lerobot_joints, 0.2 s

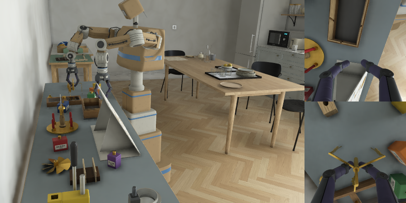R joints 99 18 -127 79 -58 14 11, 452 -238 83, 0 -1 -100, -78 63 0, 11, tips 0 -12 146, 0 16 146. L joints 104 39 -116 78 -75 14 127, 450 371 157, 0 0 -100, -100 2 0, 27, tips 0 22 146, 0 -22 146. Torso joints 529. Base. Camera 1076 1880 653, -52 -80 -31, -84 54 3
{"right_j1.pos": 99.0, "right_j2.pos": 18.5, "right_j3.pos": -127.0, "right_j4.pos": 78.7, "right_j5.pos": -57.6, "right_j6.pos": 13.6, "right_j7.pos": 10.9, "right_grip.pos": 9, "right_thumb_x.pos": 0.0, "right_thumb_y.pos": -12.1, "right_thumb_z.pos": 146.3, "right_index_x.pos": 0.0, "right_index_y.pos": 15.8, "right_index_z.pos": 146.4, "left_j1.pos": 104.4, "left_j2.pos": 39.2, "left_j3.pos": -116.3, "left_j4.pos": 78.3, "left_j5.pos": -74.8, "left_j6.pos": 13.6, "left_j7.pos": 127.3, "left_grip.pos": 22, "left_thumb_x.pos": 0.0, "left_thumb_y.pos": 22.3, "left_thumb_z.pos": 145.9, "left_index_x.pos": 0.0, "left_index_y.pos": -21.6, "left_index_z.pos": 146.5, "t1.pos": 529.4, "forward.pos": 0.0, "left.pos": 0.0, "turn_left.pos": 0.0}

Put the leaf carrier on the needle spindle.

{"right_j1.pos": 99.0, "right_j2.pos": 18.5, "right_j3.pos": -127.0, "right_j4.pos": 78.7, "right_j5.pos": -57.6, "right_j6.pos": 13.6, "right_j7.pos": 10.9, "right_grip.pos": 0, "right_thumb_x.pos": 0.0, "right_thumb_y.pos": -9.2, "right_thumb_z.pos": 144.9, "right_index_x.pos": 0.0, "right_index_y.pos": 12.2, "right_index_z.pos": 145.0, "left_j1.pos": 104.4, "left_j2.pos": 39.2, "left_j3.pos": -116.3, "left_j4.pos": 78.3, "left_j5.pos": -74.8, "left_j6.pos": 13.6, "left_j7.pos": 127.3, "left_grip.pos": 22, "left_thumb_x.pos": 0.0, "left_thumb_y.pos": 22.4, "left_thumb_z.pos": 145.9, "left_index_x.pos": 0.0, "left_index_y.pos": -21.7, "left_index_z.pos": 146.4, "t1.pos": 529.4, "forward.pos": 0.0, "left.pos": 0.0, "turn_left.pos": 0.0}
